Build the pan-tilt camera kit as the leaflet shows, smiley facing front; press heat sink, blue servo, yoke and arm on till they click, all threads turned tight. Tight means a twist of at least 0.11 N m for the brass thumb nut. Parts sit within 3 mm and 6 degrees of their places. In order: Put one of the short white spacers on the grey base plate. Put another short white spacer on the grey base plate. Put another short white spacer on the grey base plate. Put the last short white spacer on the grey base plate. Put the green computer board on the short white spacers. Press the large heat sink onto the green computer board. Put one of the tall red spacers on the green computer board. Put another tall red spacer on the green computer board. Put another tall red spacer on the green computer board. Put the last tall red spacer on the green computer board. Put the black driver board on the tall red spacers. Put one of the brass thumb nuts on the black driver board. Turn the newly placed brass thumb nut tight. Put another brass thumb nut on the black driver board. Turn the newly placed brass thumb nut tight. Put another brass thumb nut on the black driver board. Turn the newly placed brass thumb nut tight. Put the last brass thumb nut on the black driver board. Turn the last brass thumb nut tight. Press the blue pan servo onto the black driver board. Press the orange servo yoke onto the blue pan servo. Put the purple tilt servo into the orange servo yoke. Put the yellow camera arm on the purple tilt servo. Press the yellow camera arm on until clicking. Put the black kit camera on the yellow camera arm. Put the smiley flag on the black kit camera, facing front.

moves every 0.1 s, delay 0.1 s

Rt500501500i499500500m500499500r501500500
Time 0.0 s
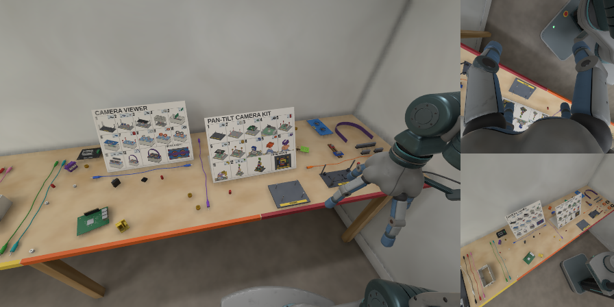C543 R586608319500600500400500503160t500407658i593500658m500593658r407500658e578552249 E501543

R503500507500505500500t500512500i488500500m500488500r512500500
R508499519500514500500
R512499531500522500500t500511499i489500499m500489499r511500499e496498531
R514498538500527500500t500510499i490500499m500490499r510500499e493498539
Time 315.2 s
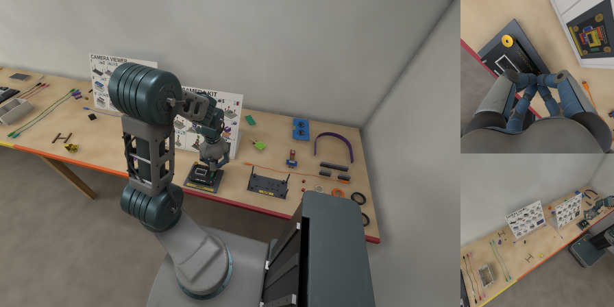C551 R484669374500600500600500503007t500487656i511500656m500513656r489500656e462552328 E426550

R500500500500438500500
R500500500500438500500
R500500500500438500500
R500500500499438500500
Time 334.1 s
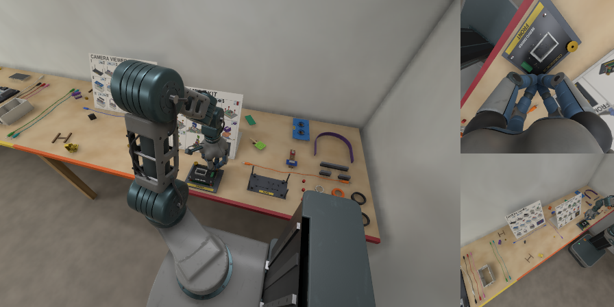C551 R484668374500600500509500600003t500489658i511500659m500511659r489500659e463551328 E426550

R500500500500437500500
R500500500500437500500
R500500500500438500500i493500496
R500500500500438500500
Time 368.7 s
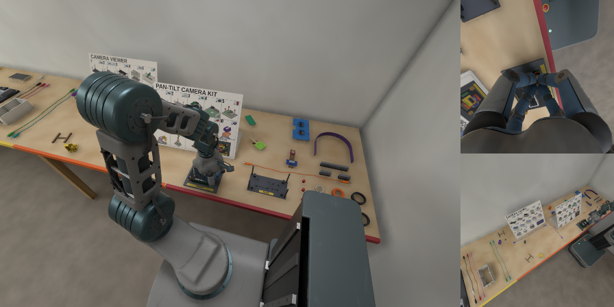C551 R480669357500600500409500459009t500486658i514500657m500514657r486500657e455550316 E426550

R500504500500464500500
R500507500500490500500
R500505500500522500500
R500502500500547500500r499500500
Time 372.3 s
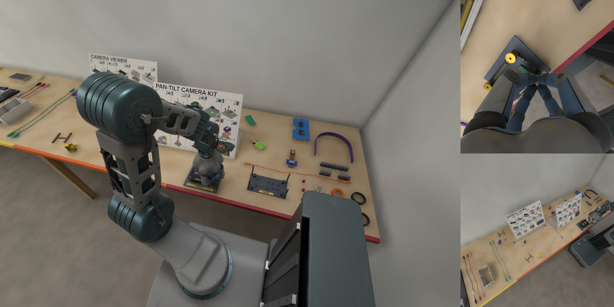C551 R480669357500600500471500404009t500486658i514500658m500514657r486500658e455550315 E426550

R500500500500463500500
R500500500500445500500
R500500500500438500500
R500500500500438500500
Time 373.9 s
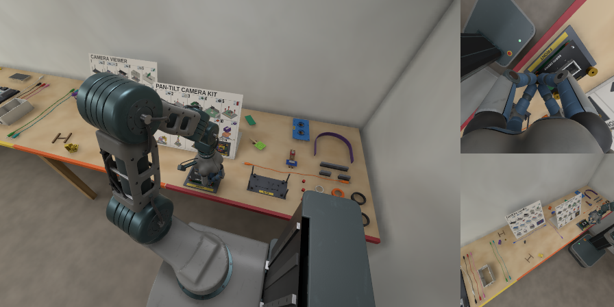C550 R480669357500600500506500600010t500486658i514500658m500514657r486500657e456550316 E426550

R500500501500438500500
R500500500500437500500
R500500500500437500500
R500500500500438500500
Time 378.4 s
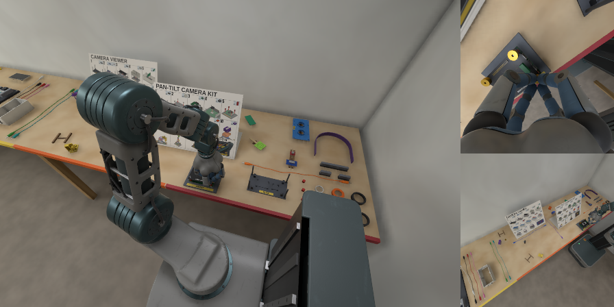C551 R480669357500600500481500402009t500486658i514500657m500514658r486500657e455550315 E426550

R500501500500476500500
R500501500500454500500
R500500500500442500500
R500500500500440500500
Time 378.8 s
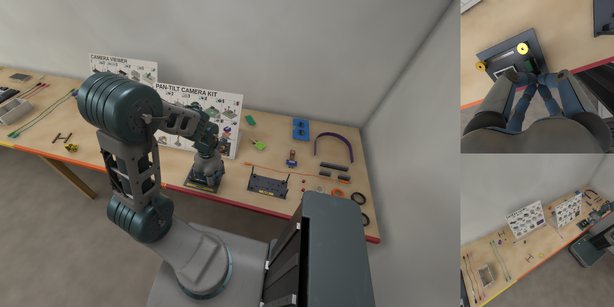C551 R480669357500600500524500403009t500486658i514500657m500514657r486500657e455550316 E426550

R500500500500440500500
R500500500500439501500
R500500500500439501500
R500500500500440500500
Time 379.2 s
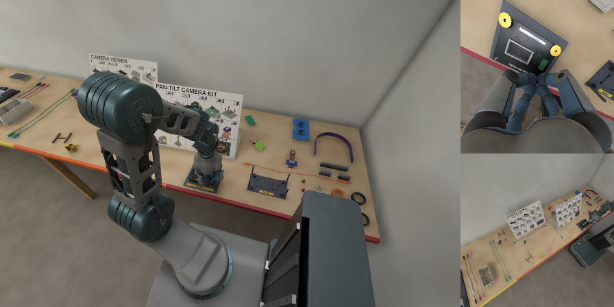C551 R480669357500600500594500467009t500486658i514500657m500514657r486500658e456550316 E426550

R500500500500440500500
R500500500500440500500e498501498
R500500500500439501500
R500500499500439501500
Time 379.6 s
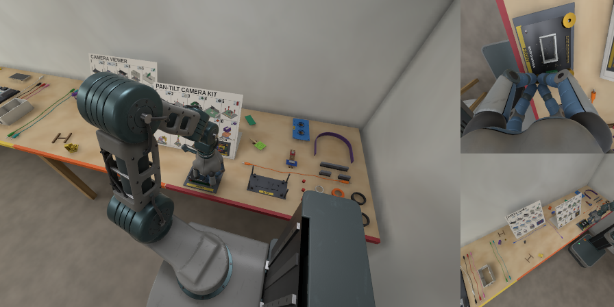C550 R480669358500600500586500551009t500486658i514500657m500514657r486500657e455551315 E426550

R501500500500440500500
R500500500500440500500
R500500500500440500500
R500500500500440500500
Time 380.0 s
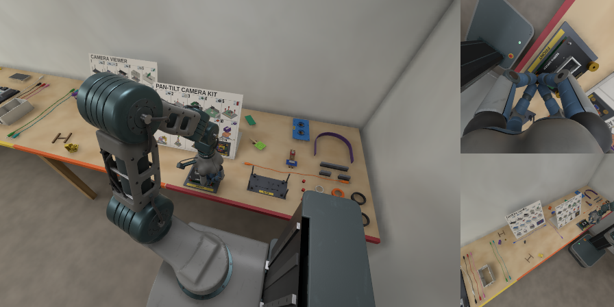C551 R480669357500600500527500596009t500486658i514500657m500514657r486500657e455550316 E426550

R500500501500439500500
R500500500500439500500
R500500500500440500500
R500500500500440500500
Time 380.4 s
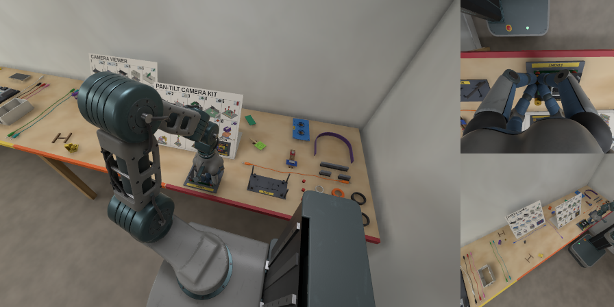C551 R480669357500600500435500576009t500486658i514500657m500514657r486500657e456550316 E426550

R500500500500440500500
R500500500500439500500
R500500500500439500500
R500500500500440501500e498502499
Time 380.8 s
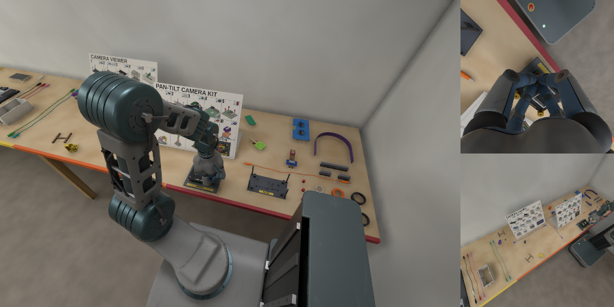C551 R480669358500600500400500509009t500486658i514500657m500514657r486500657e456550316 E426550

R500500500500440501500
R500500499501444500500
R500504500501464500500
R499507500500490500500
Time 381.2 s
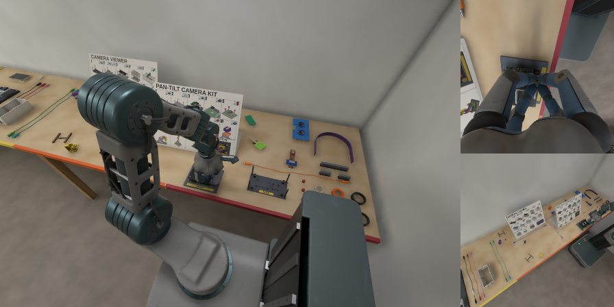C551 R480669358500600500424500434009t500486658i514500657m500514657r486500657e455551315 E426550

R499505500500522500500
R500502500500547499500
R500502500499559500500
R500502500499562500500r499500500
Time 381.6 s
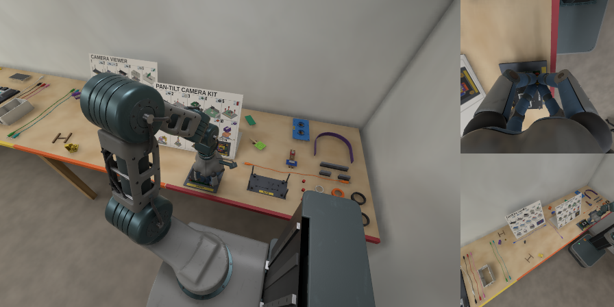C550 R480670358500600500403500477009t500486657i514500658m500514657r487500657e456551317 E426550

R500502500500563500500
R500502499500563500500t500501500
R500502499500562500500r499500501
R500502500499562500500
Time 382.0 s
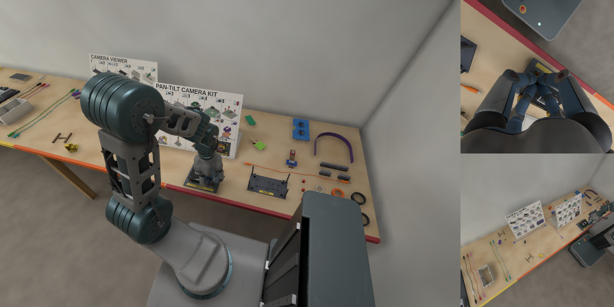C551 R480670358500600500421500561009t500486657i514500658m500514657r486500657e456551316 E426550

R500502500499563500500
R500502500500563500500
R500502500500563500500i499500500m500500501
R500502499500562500500
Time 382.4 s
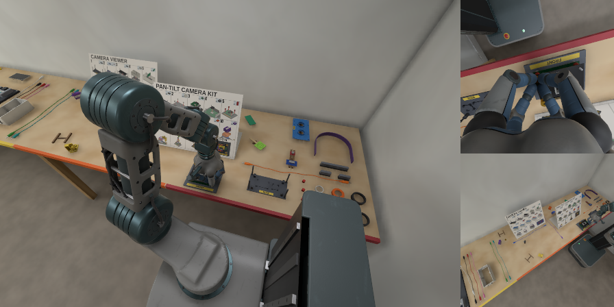C550 R480670358500600500498500600009t500486658i514500658m500514657r486500657e456551317 E426550

R500502500499562500500
R500502499499563500500r499500501
R501502499500563500500
R500502499500562500500t500499500
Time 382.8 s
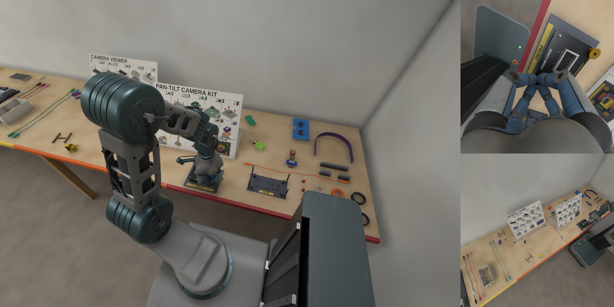C551 R480670358500600500576500565009t500486658i514500658m500514658r486500658e456551317 E426550

R500502499500562500500i499500499
R500502499500563500500m500500499
R500502499500563500500
R500502499500562500500t500501500r499500500
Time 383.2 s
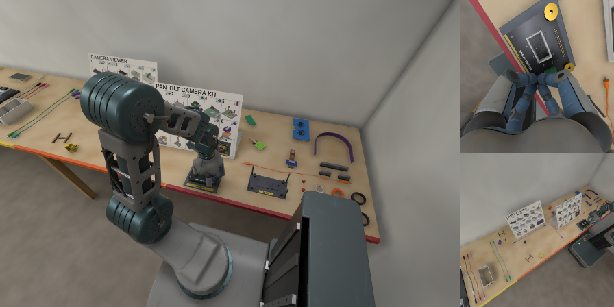C550 R480670358500600500598500483010t500485657i514500657m500514657r486500658e456551317 E426550

R500502500500562500500
R500502500500563500500
R500502499500563500500
R500502499500563500500
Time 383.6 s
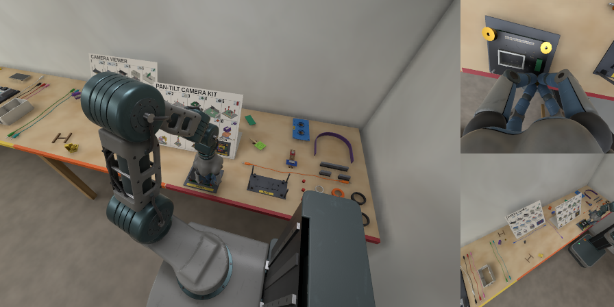C550 R480671358500600500558500419009t500486658i514500657m500514657r486500657e456551317 E426550

R500502499499562500500
R500501499499558500500
R500496500500538500500
R500492499500516500500m500500501
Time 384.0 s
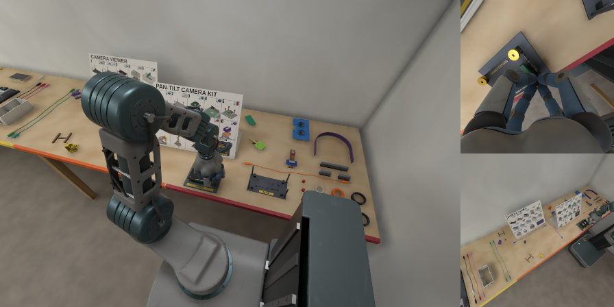C551 R480670357500600500476500403009t500486658i514500657m500514657r485500658e456551316 E426550

hold
R500497500r501500500
Ri500500501
hold
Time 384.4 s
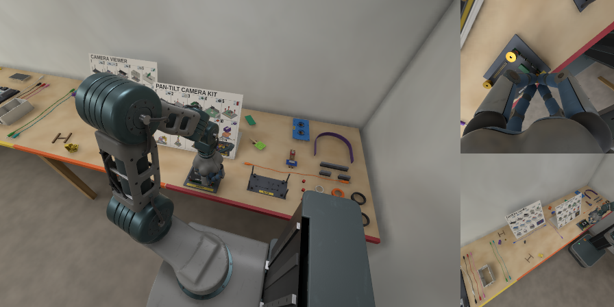C551 R480668357500600500473500404009t500486658i514500657m500514658r486500658e455550315 E426550

Rm500500499
R500500501500487500500t500505500i495500500m500494500r505500500
R500500501500464500500i494500500m500494500
R500500500500447500500t500505500i494500500r505500500
R500500500500440500500t500504499i495500499m500495499r505500499
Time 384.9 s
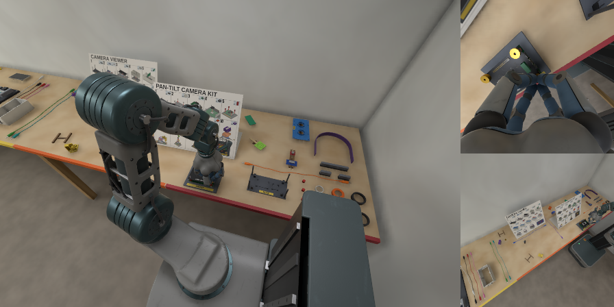C551 R480668358500600500506500400004t500489658i512500659m500512659r488500659e455550315 E426550

R500500500500439500500t500506497i492500496m500492496r508500496
R500500500500440500500t500506497i491500495m500491496r508500496
R500500499500440501500t500506497r508500496
R500500499500439501500
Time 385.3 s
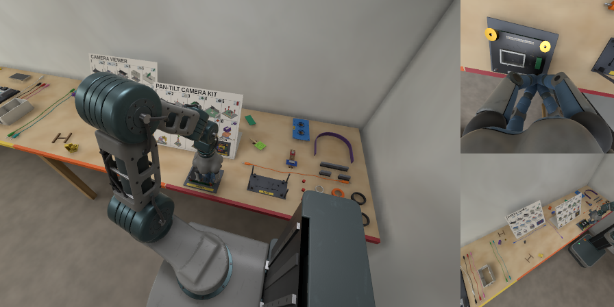C551 R480668358500600500580500441002t500490658i511500659m500511659r489500659e455550315 E426550

R500500500500439500500m500492496
R500500500500440500500
R500500500500440500500i492500496
R500500500500440501500r507500496e498501498
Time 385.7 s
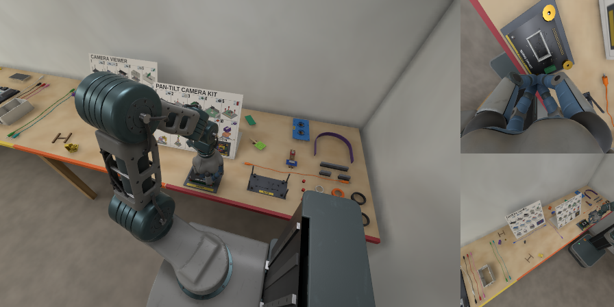C551 R480668357500600500597500524002t500490658i511500659m500511659r489500659e455550315 E426550

R500500500500440501500t500505497
R500500499500439500500i493500496
R501500501500439500500m500493496
R500500501500440500500
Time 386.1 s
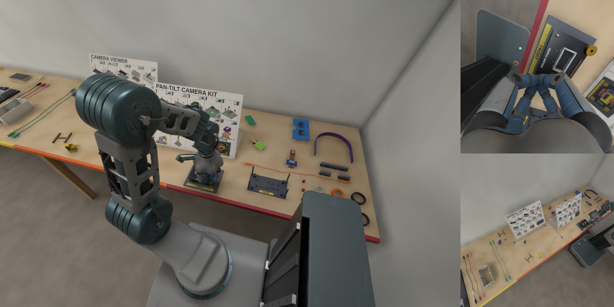C550 R480668357500600500554500584002t500490658i511500659m500511659r489500658e455550315 E426550

R500500500500440500500
R500500500500440500500t500504498
R500500500500439500500r506500497
R500500500500439500500
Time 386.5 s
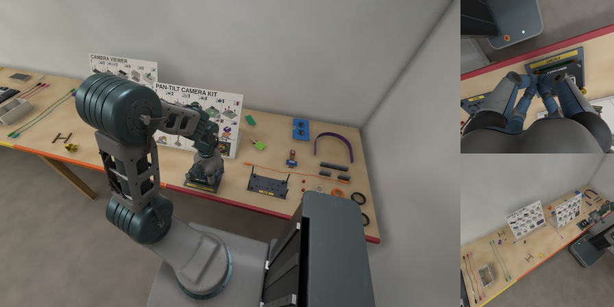C551 R480668358500600500460500592002t500489658i511500659m500511659r489500658e455550315 E426550

R500500500500440500500
R500500500500440500500
R500500500500440500500
R500500500500439500500i494500497
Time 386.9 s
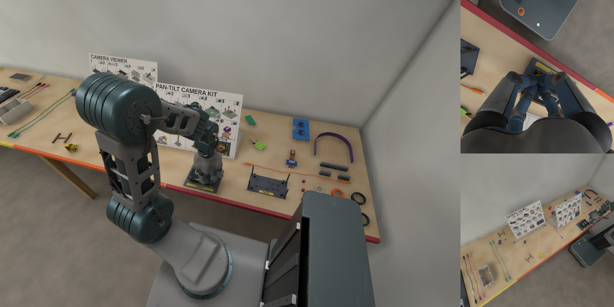C551 R480668357500600500404500528002t500489658i511500659m500511659r489500658e455550315 E426550

R500500500500439500500
R500500500500440501500t500504498m500494497
R500504500500453501500
R500511500500476500500
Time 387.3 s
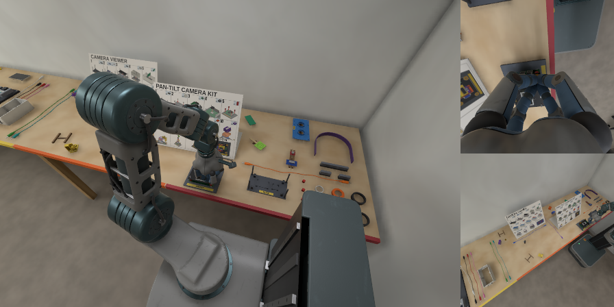C551 R480668358500600500411500454002t500489658i511500659m500511659r489500658e455550315 E426550

R500512499i494500496m500494496
Rt500508495i487500492m500487492r512500493
R500508499500500500500t500519488i471500480m500471480r528500481
Rt500528480i459500466m500459466r540500467
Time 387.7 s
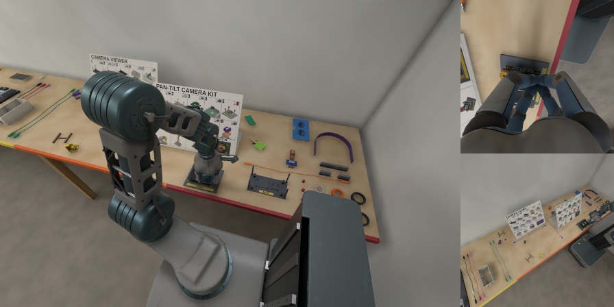C550 R480670358500600500424500435002t500490657i511500658m500511658r489500658e456551317 E426550

R500508499t500528480i458500465m500458465r541500465
R500508500499503500500t500528480m500459466r540500466
R500508500499510500500t500501499i497500498m500497498r503500498
R500508499500518500500t500511493i481500488m500481488r519500488
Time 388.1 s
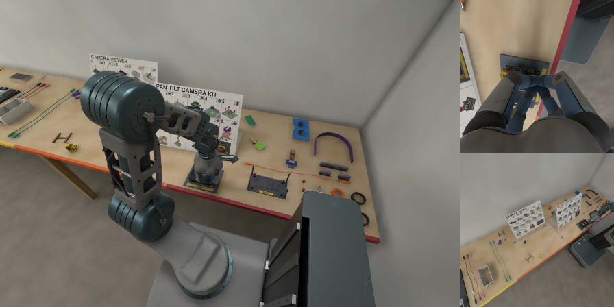C550 R480670358500600500422500437000t500491656i509500657m500509657r491500657e456551317 E426550

R500508499500529500500t500521485i467500474m500467474r533500474
R500508499499538500500t500527481i461500467m500461467r539500467
R500508500499545500500
R500508500499549500500
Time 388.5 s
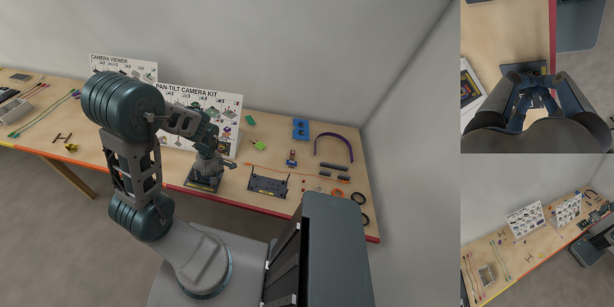C550 R480670358500600500403500475000t500491656i509500656m500509656r491500656e456551317 E426550

R500507500500551500500t500525482
R500507500500552500500
R500507500499552500500
R500507500499552500500
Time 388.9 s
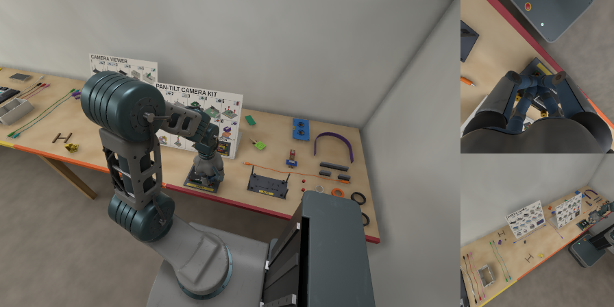C550 R480670358500600501407499537000t500491656i509500656m500509656r491500656e456551317 E426550

R500507500499552500500r538500468
R500507500499551499500
R500507500499551500500
R500507500500552500500
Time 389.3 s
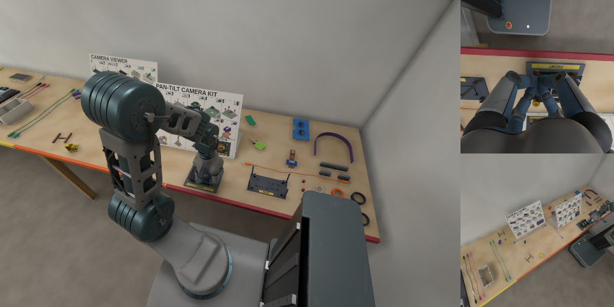C550 R480670358500600500463500593000t500491656i509500656m500509656r491500656e456551317 E426550

R500507500500552500500
R500507500499551500500
R500507500499551500500
R500507499499552500500
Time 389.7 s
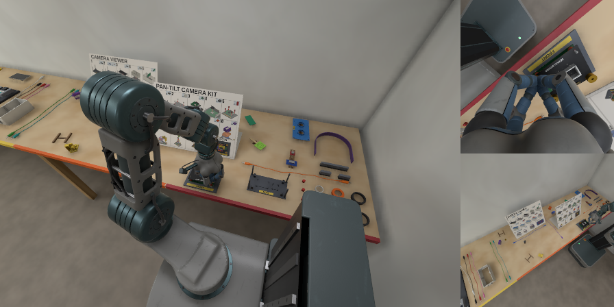C550 R480670358500600500534500594000t500491656i509500656m500509656r491500656e456551317 E426550

R500507499500552500500
R501507499499552500500
R501507499499551500500
R500507499499551500500
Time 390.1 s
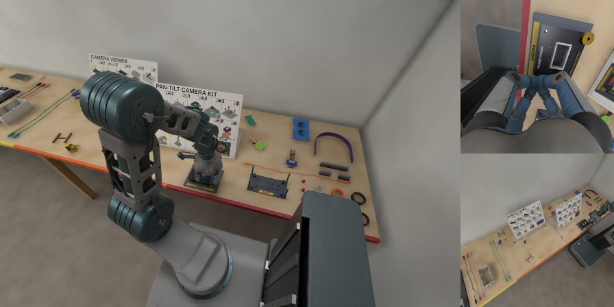C550 R480670358500600500588500547000t500491656i509500656m500509656r491500656e456551317 E426550

R500507499500552500500
R500507499500552500500
R500507499500552500500
R500507499499552501500
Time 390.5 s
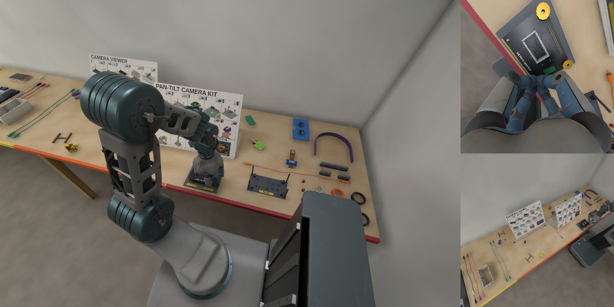C550 R480670358500600500597500477000t500491656i509500656m500509656r491500656e456551317 E426550

R500507499499552501500
R500507499499551500500
R500507499500551500500
R500507499500552500500
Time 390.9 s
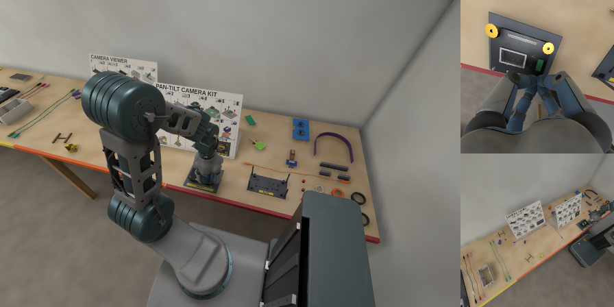C550 R480670358500600500558500419000t500491656i509500656m500509656r491500656e456551317 E426550

R500507499500552500500
R500507499499549500500
R500507499499532500500
hold
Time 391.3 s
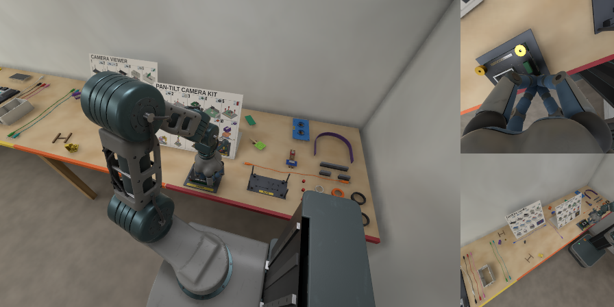C550 R480670358500600500500500400000t500491656i509500656m500509656r491500656e456551317 E426550

R500507499500504500500
hold
R500500501500500500500
hold
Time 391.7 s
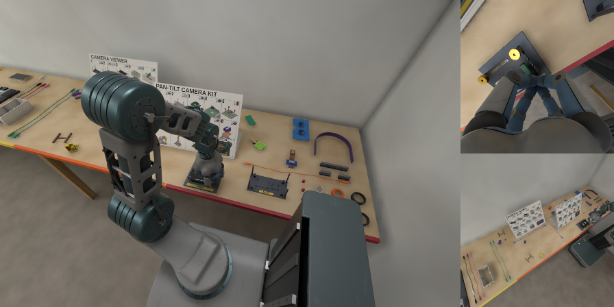C550 R480670358500600500489500401000t500491656i509500656m500509656r491500656e456551317 E426550

R500500500500500500500
hold
hold
R500498500t500521485i466500473m500466473r534500473
R500494500t500503495i488500489m500488489r512500489
